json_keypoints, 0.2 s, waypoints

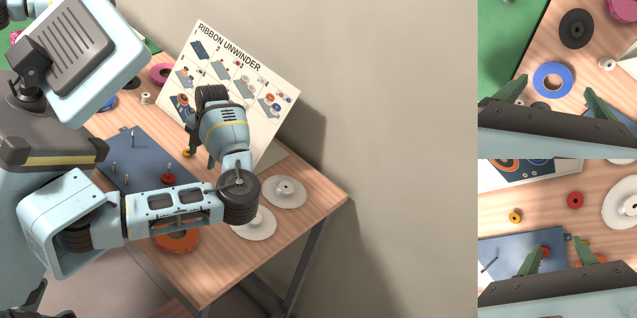R 518 -159 961, 0 0 -100, 4 -100 0, 61. L 538 320 960, 0 0 -100, 35 -94 0, 110. Base. Camera -331 -908 2054, 58 43 -69, 70 -70 15
{"right": {"points": [518.3, -159.3, 1080.7, 516.5, -118.5, 960.9, 519.9, -199.2, 960.6]}, "left": {"points": [538.5, 319.6, 1079.6, 560.6, 258.7, 959.5, 515.7, 380.7, 959.8]}, "base": [0.0, 0.0, 0.000]}

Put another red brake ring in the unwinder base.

{"right": {"points": [552.1, -189.6, 1061.7, 551.6, -149.3, 941.7, 553.9, -230.1, 941.8]}, "left": {"points": [537.6, 319.4, 1080.2, 559.6, 258.5, 960.1, 515.6, 380.9, 960.4]}, "base": [0.3, 0.0, 0.000]}
